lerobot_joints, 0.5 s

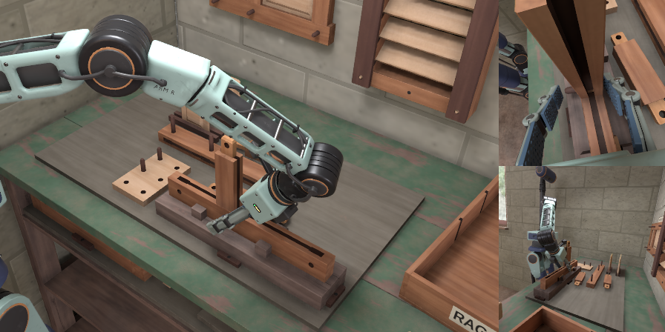R joints 69 73 -4 56 27 88 25, 297 -439 91, 21 63 -74, 96 -30 2, 67. Torso joints 440. Base. Camera -476 -742 878, 74 25 -62, 33 -94 2
{"j1.pos": 69.5, "j2.pos": 72.6, "j3.pos": -4.1, "j4.pos": 55.7, "j5.pos": 27.4, "j6.pos": 88.4, "j7.pos": 24.8, "grip.pos": 49, "t1.pos": 440.3, "forward.pos": 0.0, "left.pos": 0.0, "turn_left.pos": 0.0}

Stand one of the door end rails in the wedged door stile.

{"j1.pos": 70.8, "j2.pos": 73.7, "j3.pos": -4.5, "j4.pos": 43.1, "j5.pos": 26.8, "j6.pos": 97.4, "j7.pos": 27.6, "grip.pos": 49, "t1.pos": 440.4, "forward.pos": -0.1, "left.pos": 0.0, "turn_left.pos": 0.0}
